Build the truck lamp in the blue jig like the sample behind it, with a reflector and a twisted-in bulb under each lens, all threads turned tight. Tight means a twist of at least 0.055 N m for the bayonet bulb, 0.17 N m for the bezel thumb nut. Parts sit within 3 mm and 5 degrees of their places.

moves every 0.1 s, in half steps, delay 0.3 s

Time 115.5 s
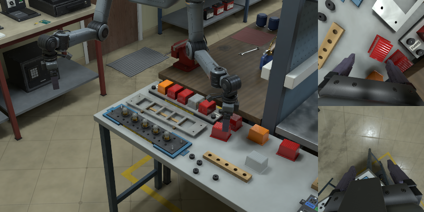C534 R369741653500600500467500595094e415704729 L580767601500600500508500600090e546711683

L596506504501428497500
L583512506501438497500
L555518505500458500500
L529518500500478500500
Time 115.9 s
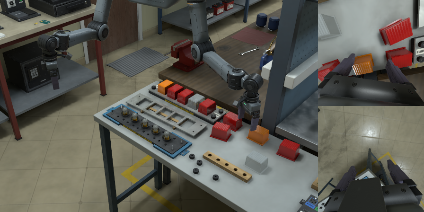C534 R369741653500600500467500595094e415704729 L603767602499600501448499586090e554708673

L510512501
hold
hold
hold
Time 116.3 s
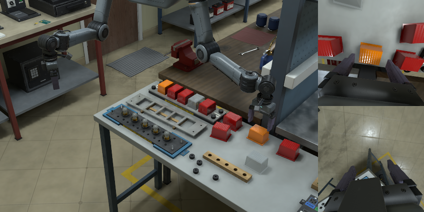C534 R369741653500600500467500595094e415704729 L614771603499600501427499568090e556706667

L499510498
L499522498e493502500
L500530500
L501534502
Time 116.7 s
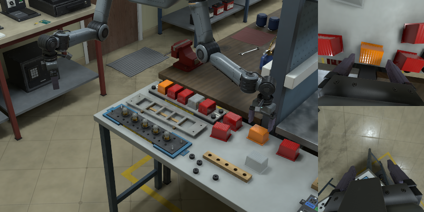C534 R369741653500600500467500595094e415704729 L614771603500600501427499568090e556706667

L500530500
L499522498
L500512500
hold
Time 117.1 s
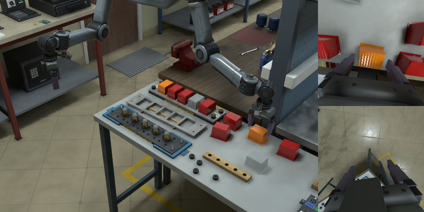C534 R369741653500600500467500595094e415704729 L614778603499600501427499568090e555706666

hold
L500500500500500500481
hold
hold
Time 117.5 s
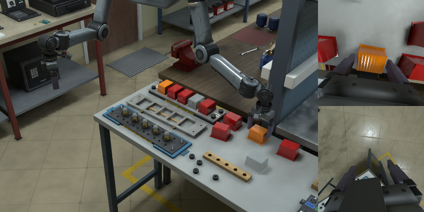C534 R369741653500600500467500595094e415704729 L614780603500600501427499568090e555706665

hold
hold
hold
hold
hold
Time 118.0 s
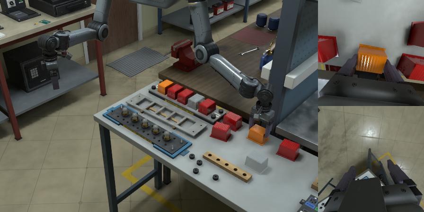C534 R369741653500600500467500595094e415704729 L614780603500600501427499568073e555706665

L498486501
L494470499
L476454492500504500500
L454440485500512500500
L428442480500518500500
L408452476500522500500
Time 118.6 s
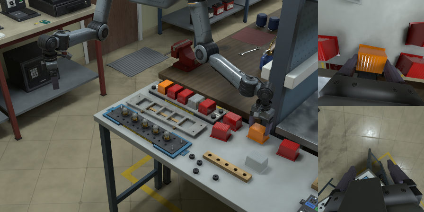C534 R369741653500600500467500595094e415704729 L613776603500600501427499569073e554707668

L397468477500524500500
L393480479501526502500
L390488481501528502500
L389494484500528500500
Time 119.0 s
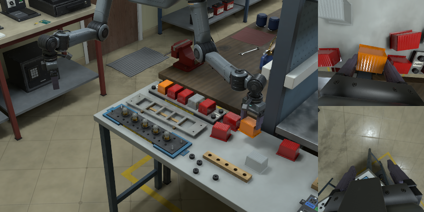C534 R369741653500600500467500595094e415704729 L596764598501600500438500578073e552709675

L388496489500528500500
L390496495501528502500
L390496500499530503500
L390496503498530501500
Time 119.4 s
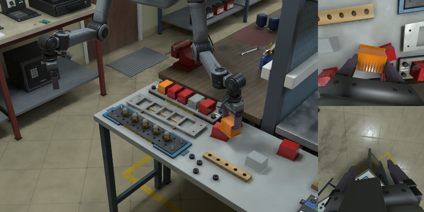C534 R369741653500600500467500595094e415704729 L571761594501600500456500590073e549710679

L389496510500530500500
L390496514501530502500
L393496519501528502500
L392496525500528500500
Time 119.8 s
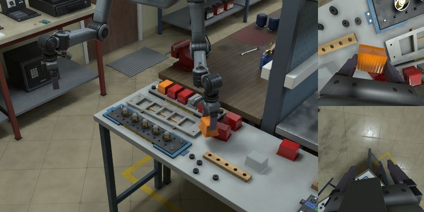C534 R369741653500600500467500595094e415704729 L547761595501600500477500597073e547711682

L394496531500530500500
L396496534501532502500
L398496538501530502500
L399494542498528501500
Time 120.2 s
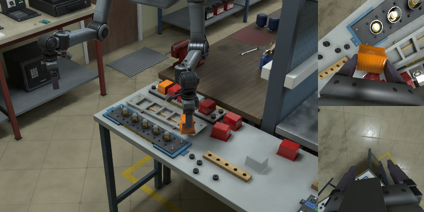C534 R369741653500600500467500595094e415704729 L523760600501600500500500600073e546711684

L401496550498530501500
L403496556501530502500
L407496558501528502500
L408496560501528502500
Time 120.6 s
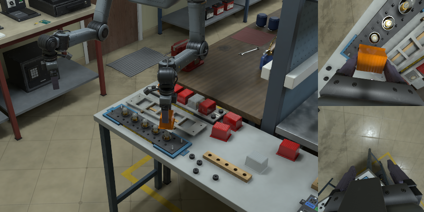C534 R369741653500600500467500595094e415704729 L500759609501600500523500597073e545712684

L411496565500528500500
L413496568500528500500
L417496573501528502500
L420498576503526501500
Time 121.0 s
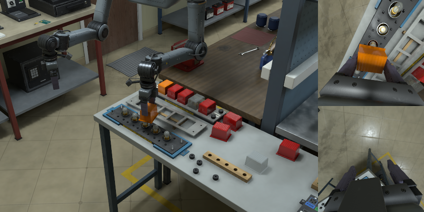C534 R369741653500600500467500595094e415704729 L479758622500600500544500590073e542712684

L427502571500522500500
L438508562500520500500
L459516543501514502500
L478518521501508502500
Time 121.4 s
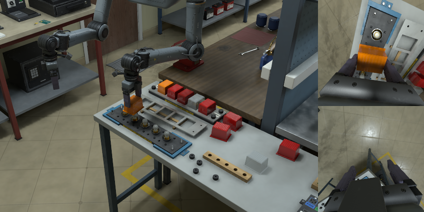C534 R369741653500600500467500595094e415704729 L461758638501600500561499579073e536711683

L492512510
hold
hold
hold
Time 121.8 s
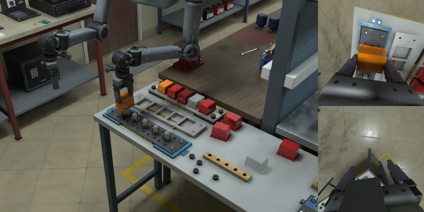C534 R369741653500600500467500595094e415704729 L453761646501600500568500573073e533711684

L499512498
L499526498
L500532500
L500532500
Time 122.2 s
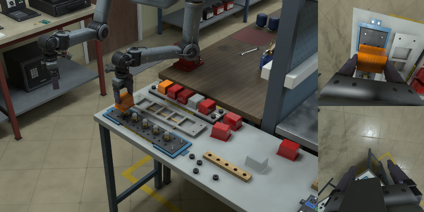C534 R369741653500600500467500595094e415704729 L453762646500600500568500573073e533711685

L500538500
L500544500
L500538500
L500526500
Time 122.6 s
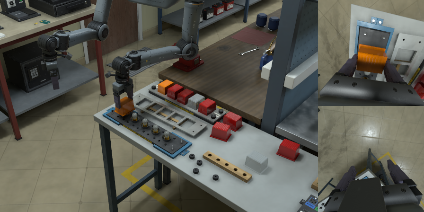C534 R369741653500600500467500595094e415704729 L453770646501600500568499573073e532712687

L500514500
L500504500
hold
hold
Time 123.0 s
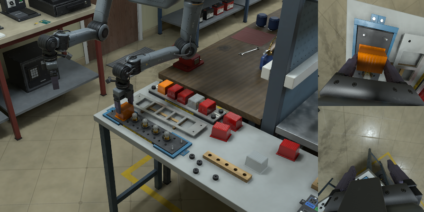C534 R369741653500600500467500595094e415704729 L453776647500600500568500573073e530712689

L500500500500502500511
hold
L500500500500500500500
hold
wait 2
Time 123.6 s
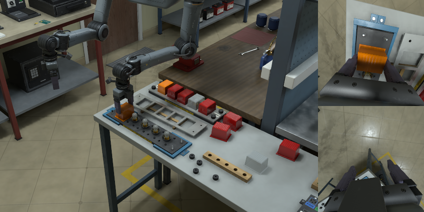C534 R369741653500600500467500595094e415704729 L453776647500600500569500573073e530712689

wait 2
L500486500
L502470499500500500506
L512454492500496500500
L526448485500490500500
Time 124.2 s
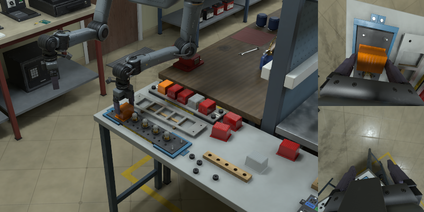C534 R369741653500600500467500595094e415704729 L453776647500600500569499573084e531712689

L556462468500480500500
L585484454500470500500
L600498452502466499500
L602502455500464500500e546500530
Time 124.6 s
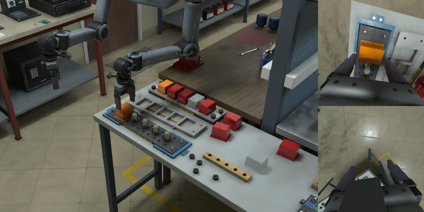C534 R369741653500600500467500595094e415704729 L457766644500600500565500576090e537712687

L601502458499464498500e541498533
L604504461499464498500e535496532
L606502465500462500500e530496531
L609502470500462500500e523496532
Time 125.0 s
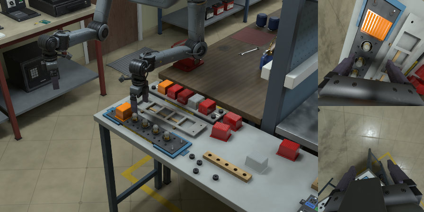C534 R369741653500600500467500595094e415704728 L479765634500600500542500591090e547712693

L608502475499464498500e517496534
L609502477499464498500
L609502481500462500500
L608502487500462500500
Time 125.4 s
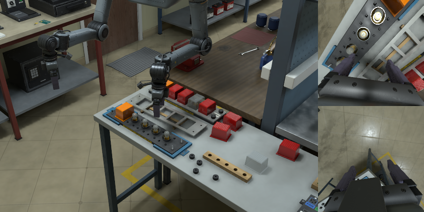C534 R369741653500600500467500595094e415704729 L503765626500600500515500599090e552711701

L612504492501462497500
L611504495501462497500
L612502499500464500500
L610502505500464500500
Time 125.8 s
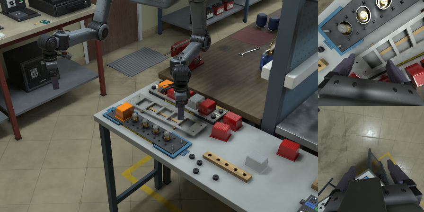C534 R369741653500600500467500595094e415704729 L527766622499600500486500599090e550710707

L611502509499464498500
L610502512499464498500
L611502516502464499500
L607502518502464499500
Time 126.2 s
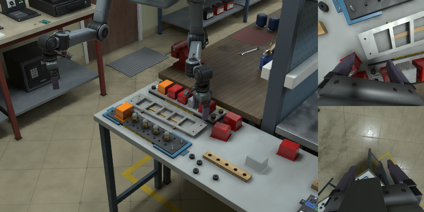C534 R369741653500600500467500595094e415704729 L552766623499600501459499591090e545710709

L599508519499468498500
L585514521499472498500
L556518516500482500500
L530520506502490499500
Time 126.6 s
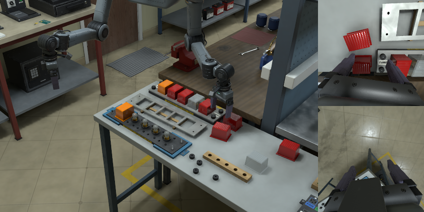C534 R369741653500600500467500595094e415704729 L576767627500600501435499576090e542711705

L510514501
hold
L500500500
hold
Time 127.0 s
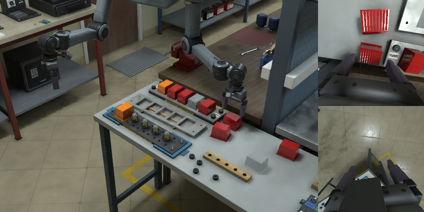C534 R369741653500600500467500595094e415704729 L587771630499600501426499568090e540712701

L500502500
L500510500
L499520498
L497530499
L500534500
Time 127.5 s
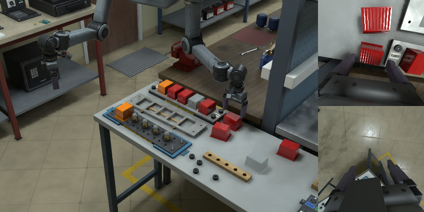C534 R369741653500600500467500595094e415704729 L588771630500600501427499568090e540712701

L500530500
L500522500
L500512500
hold
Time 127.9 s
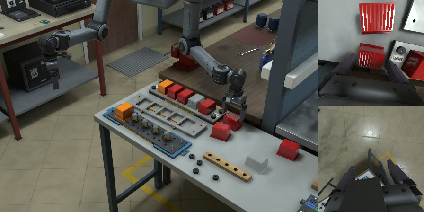C534 R369741653500600500467500595094e415704729 L587778630500600501427499568090e535712697

hold
L500500500499500498481
hold
L500500500
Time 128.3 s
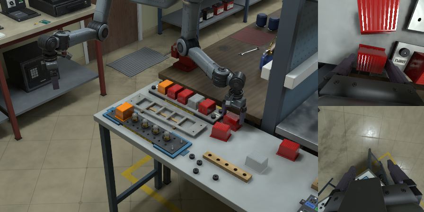C534 R369741653500600500467500595094e415704729 L587780630500600501427499568090e534712696

hold
hold
hold
hold
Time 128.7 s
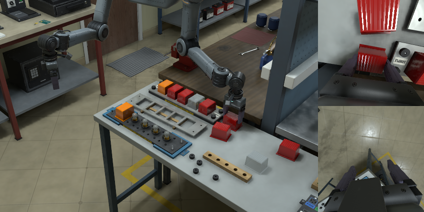C534 R369741653500600500467500595094e415704729 L587780630500600501427500568073e534712696

hold
L500486500
L500470500
L500452500
L492440495501504502500
L467436486499512503500
L438440474498522501500
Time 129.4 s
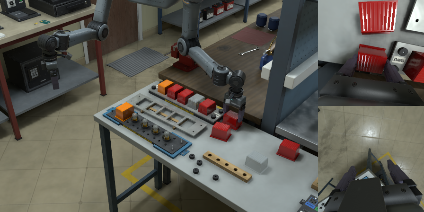C534 R369741653500600500467500595094e415704729 L587776630501600500426500568073e538712700

L413462469500532500500
L401486469501536502500
L398496471501538502500
L396496472500538500500
